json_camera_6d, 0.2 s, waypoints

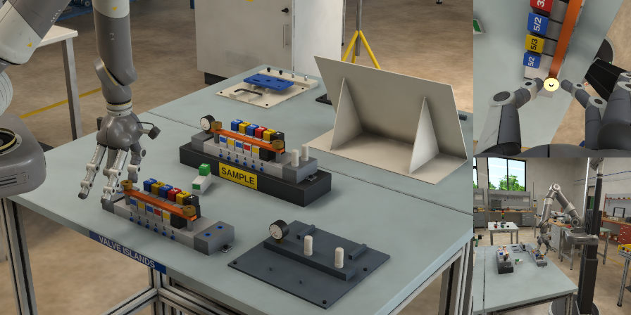R -268 54 1908, 2 91 41, -46 38 -80, 33, tips 0 -29 176, 30 122 159, 0 27 178, -30 125 157. Base. Camera 938, -2 -91 -42
{"arm": {"position": [-0.268, 0.054, 1.908], "rotation": [0.886, 0.174, -0.429, -0.463, 0.378, -0.802], "gripper": 0.033, "thumb": [0.000, -0.029, 0.176], "index": [0.030, 0.122, 0.159], "middle": [0.000, 0.027, 0.178], "ring": [-0.030, 0.125, 0.157]}, "base": [0.000, 0.000, 0.000]}

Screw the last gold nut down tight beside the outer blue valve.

{"arm": {"position": [-0.268, 0.054, 1.908], "rotation": [0.852, 0.199, -0.484, -0.523, 0.365, -0.771], "gripper": 0.024, "thumb": [0.000, -0.025, 0.176], "index": [0.030, 0.124, 0.157], "middle": [0.000, 0.022, 0.178], "ring": [-0.030, 0.125, 0.157]}, "base": [0.000, 0.000, 0.000]}
